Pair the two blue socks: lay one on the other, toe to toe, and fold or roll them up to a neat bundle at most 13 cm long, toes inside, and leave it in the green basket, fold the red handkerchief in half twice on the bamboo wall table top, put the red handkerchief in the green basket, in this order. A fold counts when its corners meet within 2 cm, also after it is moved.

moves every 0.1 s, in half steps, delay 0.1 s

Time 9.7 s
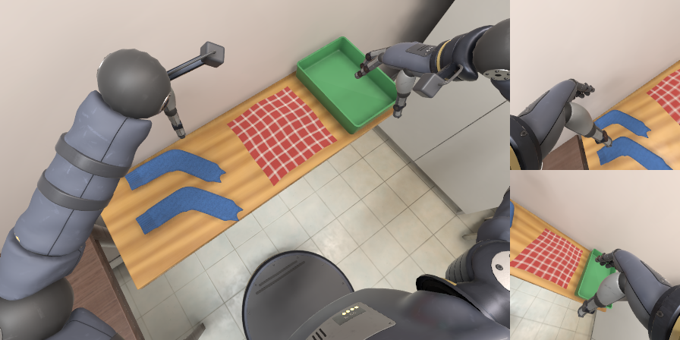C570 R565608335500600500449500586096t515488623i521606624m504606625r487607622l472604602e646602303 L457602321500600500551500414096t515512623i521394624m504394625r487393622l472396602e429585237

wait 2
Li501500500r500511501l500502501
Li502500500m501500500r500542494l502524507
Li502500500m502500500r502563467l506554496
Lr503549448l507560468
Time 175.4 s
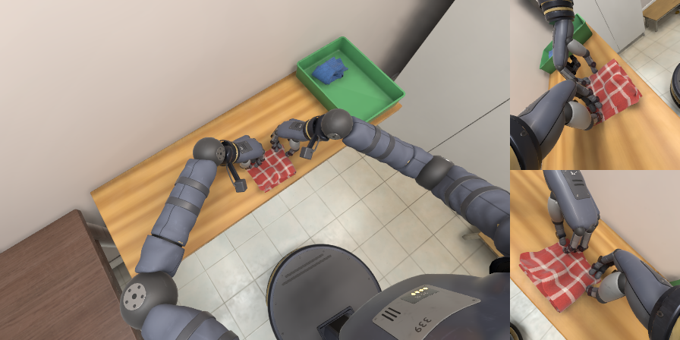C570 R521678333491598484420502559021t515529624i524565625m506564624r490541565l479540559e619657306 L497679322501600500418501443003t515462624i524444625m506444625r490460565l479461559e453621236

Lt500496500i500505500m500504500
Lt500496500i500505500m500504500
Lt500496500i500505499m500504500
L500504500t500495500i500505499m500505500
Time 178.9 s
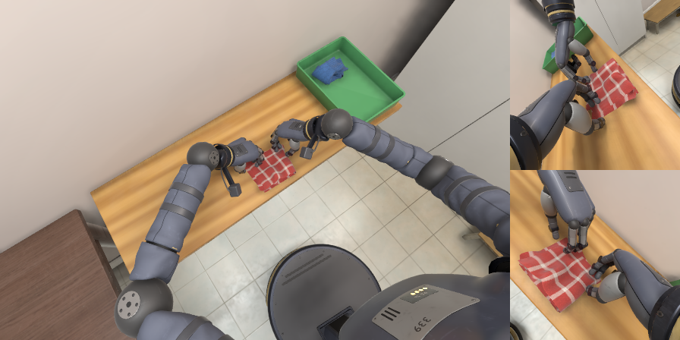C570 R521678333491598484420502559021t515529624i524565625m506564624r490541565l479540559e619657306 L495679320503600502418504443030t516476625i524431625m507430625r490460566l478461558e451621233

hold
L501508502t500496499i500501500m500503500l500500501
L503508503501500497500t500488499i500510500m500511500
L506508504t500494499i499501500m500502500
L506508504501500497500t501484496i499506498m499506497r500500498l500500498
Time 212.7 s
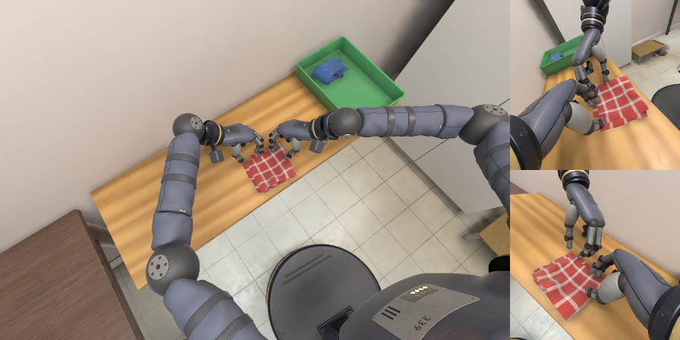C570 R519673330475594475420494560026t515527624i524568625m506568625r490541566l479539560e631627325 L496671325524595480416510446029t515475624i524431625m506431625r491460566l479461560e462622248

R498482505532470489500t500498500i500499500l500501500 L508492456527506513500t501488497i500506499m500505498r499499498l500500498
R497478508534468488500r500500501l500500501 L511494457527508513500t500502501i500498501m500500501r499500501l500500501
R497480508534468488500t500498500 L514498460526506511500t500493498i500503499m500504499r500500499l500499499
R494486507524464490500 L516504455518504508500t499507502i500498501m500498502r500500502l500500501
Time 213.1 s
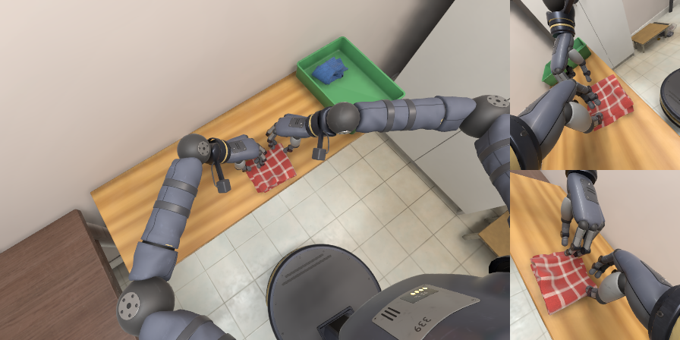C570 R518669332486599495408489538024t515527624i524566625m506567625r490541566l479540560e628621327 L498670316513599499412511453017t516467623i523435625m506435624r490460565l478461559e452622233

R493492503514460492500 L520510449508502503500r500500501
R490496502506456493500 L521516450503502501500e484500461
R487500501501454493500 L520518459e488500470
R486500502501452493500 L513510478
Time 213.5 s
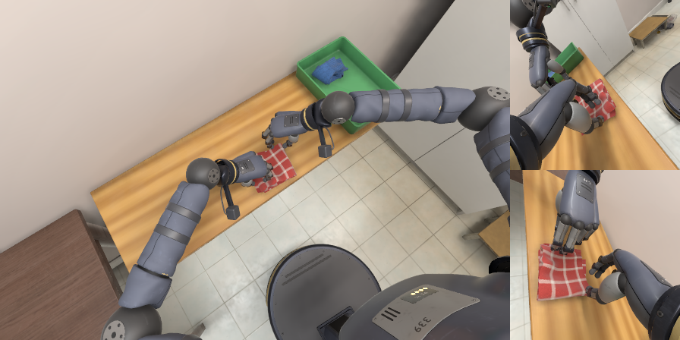C570 R517667333493600501400493507024t515527624i524566625m506567625r490541566l479539560e624616329 L502672306510599506411512455023t515472624i523434625m506434626r490460566l478461559e447622222

R486500502501452493500
R486498502500452494500
R484500498500454494500
R473504487501462493500
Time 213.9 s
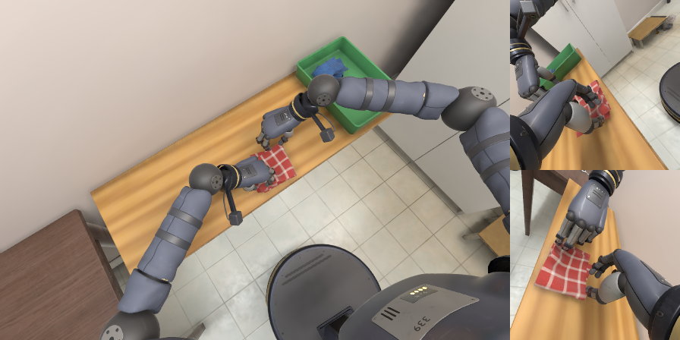C570 R514667334498600500404498471024t515527624i524566625m506567625r490541566l479539560e616616329 L503673304511599505411512455023t515472624i523434625m506434626r490460566l478461559e446623220

R460512475505472491500e430494492
R444516462506486489500e426490487
R436520455506496487500e419492481
R442518459506500489500
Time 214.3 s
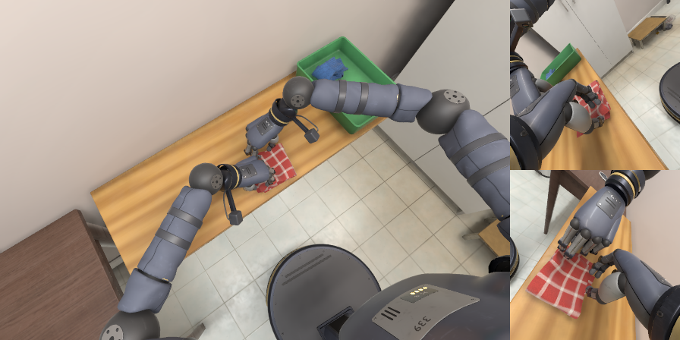C570 R504670327506600502411506455024t515527624i524566625m506567625r490541566l479539560e601615327 L503673304511599505411512455023t515472624i523434625m506434626r490460566l478461559e446623220

R455514469505500491500
R476508484
hold
R502500499
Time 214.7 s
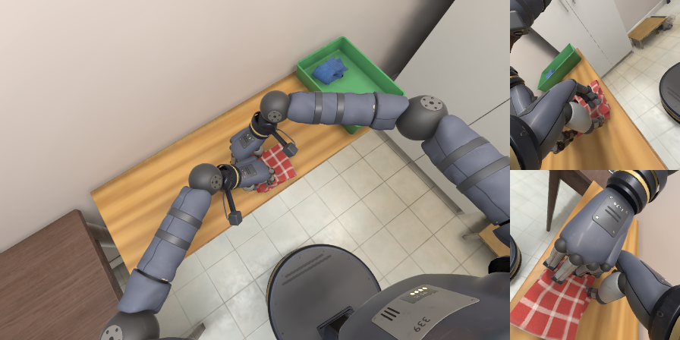C570 R496673322511599505412512455024t515527624i524566625m506567625r490541566l479539560e588615323 L503673304511599505411512455023t515472624i523434625m506434626r490460566l478461559e446623220

hold
R500502500 L500502500
R498514501 L500514500
R499526498 L500526500
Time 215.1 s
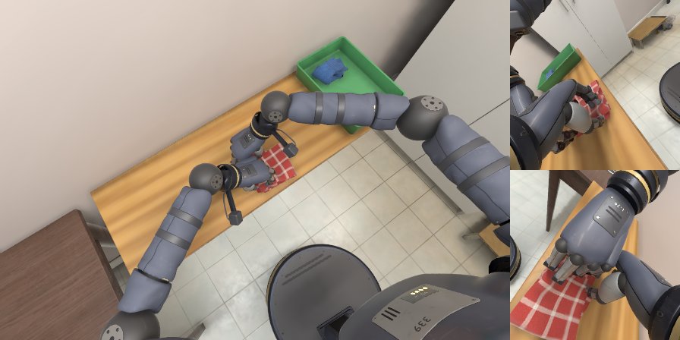C570 R496673322511599505412512455024t515527624i524566625m506567625r490541566l479539560e589615323 L503673304511599505411512455023t515472624i523434625m506434626r490460566l478461559e446623220

R499530498 L500530500
R500528500 L500528500
R500516500 L500516500
hold
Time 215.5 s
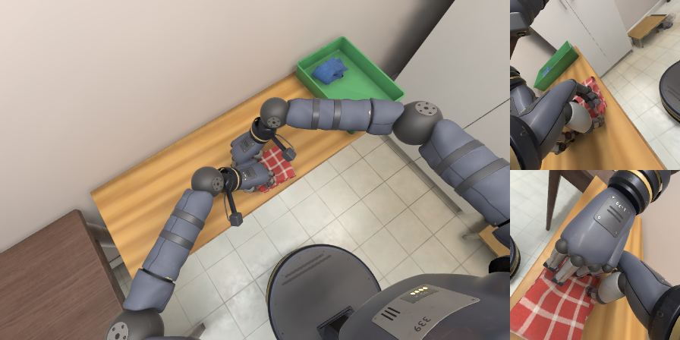C570 R496679322511599505412512455023t515527624i524565625m506566625r490541566l479539560e588618322 L503679304511599506411512455023t515472624i523434625m506434626r490460566l478461559e447625220

R501506502 L500510500
Lt500501500
Rt500504500i500497500m500496500 Lt500496500i500504500m500505500
Rt500505500
Ri500497500m500495500 Li500505500m500506499
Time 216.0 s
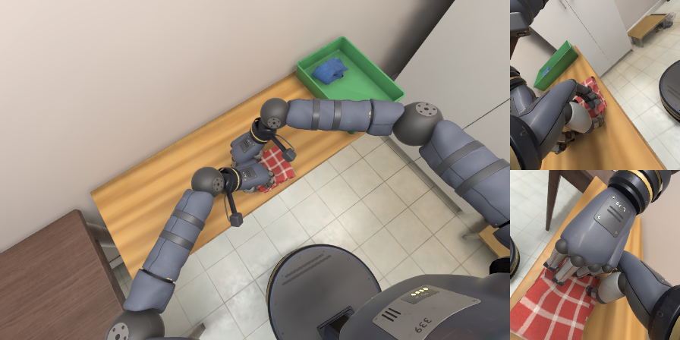C570 R496679321510599505411512455020t515529624i524563625m506564625r490541566l479539560e588619321 L503679304510599505411512455020t515471624i523436625m506436626r490460566l478461559e447625220

Rt500504500i500497500m500496500 Lt500495500i500505500m500504500
Rt500504500i500497501
Rt500501500i500502501m500499500 Lt500495500
Rt501513496i499495499m500493498r500500498l500500498 Lt501488496i499506498m500506497r500500499l501500499
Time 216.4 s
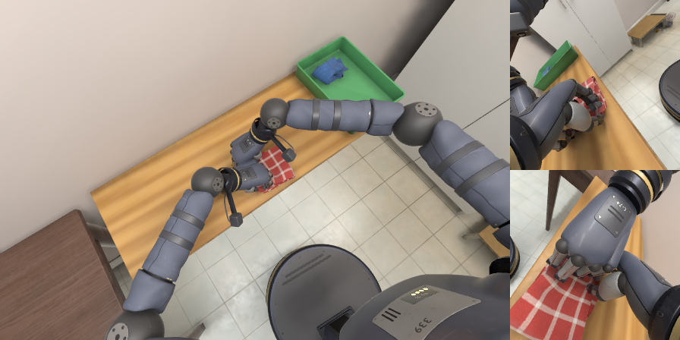C570 R496679321510599505412512455012t515533625i523559625m506560625r490541566l479539560e588619321 L503679304510599505411512455012t515468625i523441626m506441626r490460566l478461559e447625220

Rt502525491i498489496m499487495r500500497 Lt502478492i498512496m500511495r500500497l501500497
Rt502524490m499488494r500500497l501500497 Lt502479492i498511496m499511495
Rt501513494i499493497m499494497r500500497 Lt501489496i499506498m500505498r500500497l501500497
Rt500508497i500495498m500497499r500500497l501501497 Lt502493498m500503499r500500497
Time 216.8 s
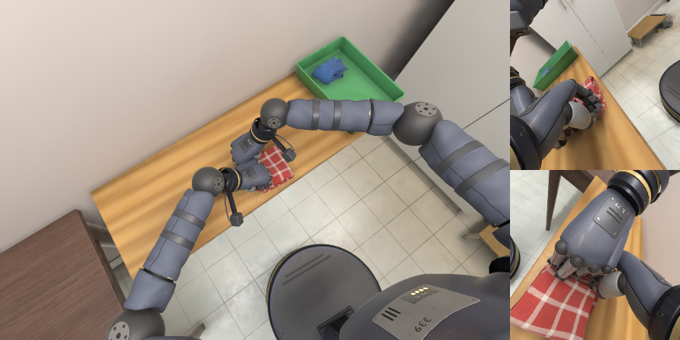C570 R496679322511599505412512455000t517544622i523557624m506552622r490540563l479539557e588619321 L503679304511599506411512455000t515457621i523446624m506448623r490460563l479461557e447626221

Rt500504499i500496499m500499500r500500497 Lt502497499i500503499m500502500l501499498
Rt499502500i500498500m500500501r500500497l500500498 Lt501500500i500502500m500501500r500500497l500500498
Rt499501500r500500497l500500498 Lt501500500m500501500l500500498
Rt500510496i499494498m500496498r500501498 Lt501492497i499506498m500505498r500499498l500499498
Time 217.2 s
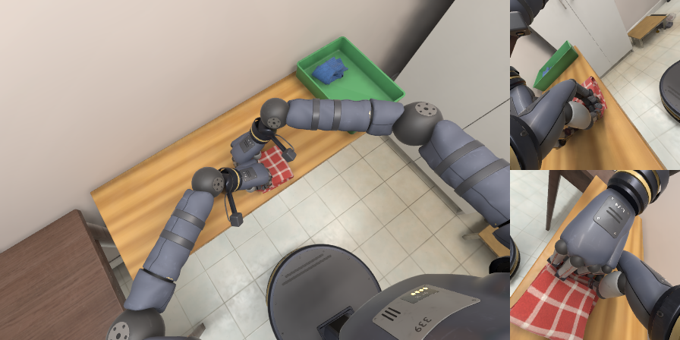C570 R496679322511599505412512455000t517543622i524557625m506553623r490540560l479540554e588619321 L503679304511599506411512455000t515458622i523446624m506447624r490460560l479460554e447626220

Rt501519491i498489496m500491496l500501498 Lt503482493i498510496m499509496
Rt501521490i498488495m500491495r499501499 Lt503480491i498511495m499510495r500499498l500499499
Rr499501498 Li498512495r500499498l500499499
Rt501521490i497488495m499492496l500501499 Lt504481491m500510495l500499499
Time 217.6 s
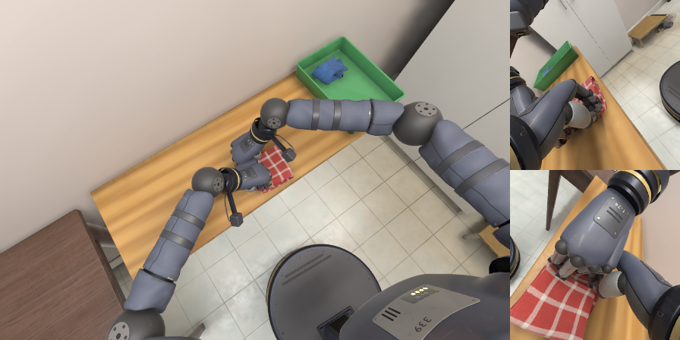C570 R496679322511599505412512455000t517543622i524556625m507551623r490541558l479541552e588619321 L503679304511599506411512455000t515456622i523447624m506449623r490459558l479459552e447626220

Rr500501499 Lr499499499l500499499
Rt501521490r500501499 Lt503480491r499499499
Ri498487495 Li497512495r500499499
Lm497510495r500499499
R503494503t501521490m499492496 L501496497t503479490i496512495
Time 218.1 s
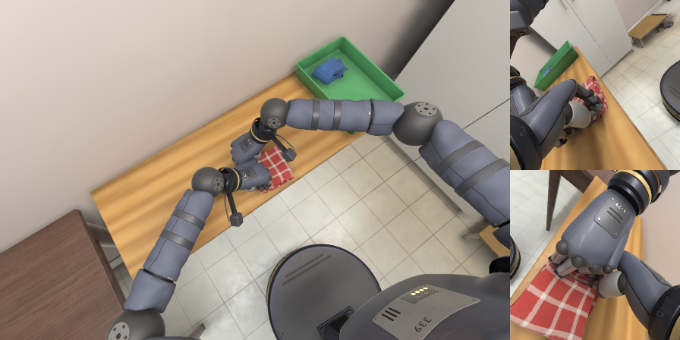C570 R496679322511599505412512455000t518544622i524556625m506550623r490543556l478542551e588619321 L503679304511599506411512455000t516456622i525448624m508449624r490458556l478458551e447626220

R506484504t501521490 L504486498m497511494
R506476504m500493496 L507476501t503481491i496510496m499510495
R506474504i496487495 L508472503t503487495i498508497m501507497
R504482500t501514493m500496498 L505480502
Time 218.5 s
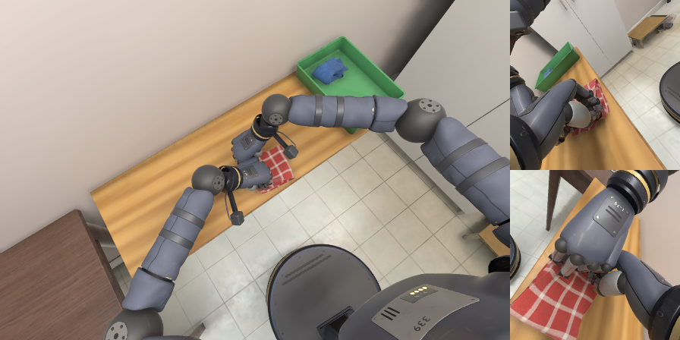C570 R497675322511599505412512455000t517551620i525555625m506545621r490543556l478542551e589617322 L504676304511599505411512455000t514456622i523449624m506450624r490457556l478458551e447625221

Lt503485494i498509497m499507496
R500498500 Lt502484493m499508495
Rt501515492i497486494 Li497509496
Lt503483492i497510495m499509495
Lt503482492
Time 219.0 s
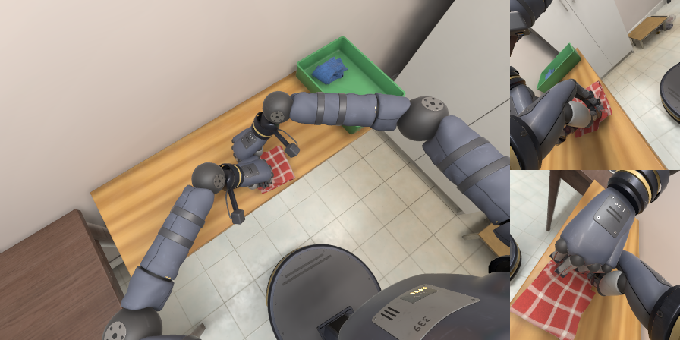C570 R497674322511599505412512455000t517551620i524556625m505544620r490543556l478542551e590616323 L504674305511599505411512455000t515456623i524449625m507450624r490457556l478458551e447624221

Rt500507496i497490497m500500501r500501498l500501498 L500498500t503481492m498510495
Rt498499500i498495499m500504503 Li496511496
Rt497491502i499499500m500507504r500501498 Lt502480491
R500498500r500500501l501499501 Lt502479490i496512495m497511494
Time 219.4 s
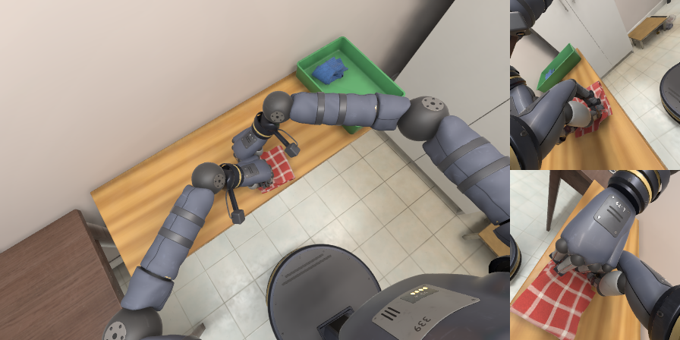C570 R497674322511599505412512455000t517550620i525556626m505544621r490543555l478543550e590616323 L504674305511599505411512455000t516456623i524449625m508450625r490457556l478458551e447623221

Rr500499503l501498503 Lt502478490i496513495m497512494
Rr500498504l501498504 Lt502478489i496513494
R500498500503500497500t498493502i500501500m500508503r500499503 L504498494t503477489i497514494m498512493
R500496500505500491500t498485503i501507501m500515504r500499504l501499503 L509496485t504476488i498514493
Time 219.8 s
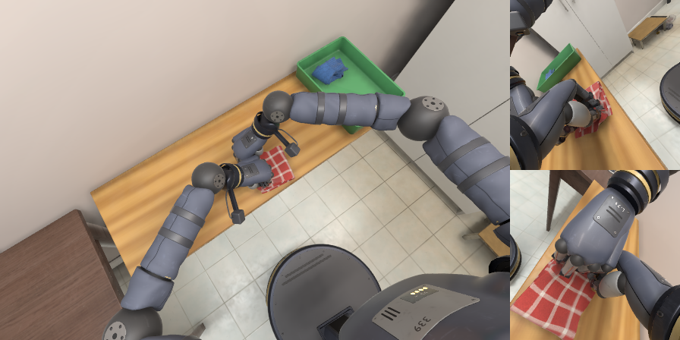C570 R497673322511599505412512455000t517547620i524556626m505546622r490542557l479541552e590616323 L504674305511599505411512455000t514456623i522449626m502452624r490457556l478458551e447623221

R500492500506500487500t498476503i500515501m500519503r500499504l500499503 L511494480
R500492500507500486500t499478501i500515500m500519501 L513494478t503476488i494512494m499511493
R501490502507500486500t500487500r500500502l500500502 L513494478
R502490504507500486500t500495500m501507500r500500502l500500502 L513494480
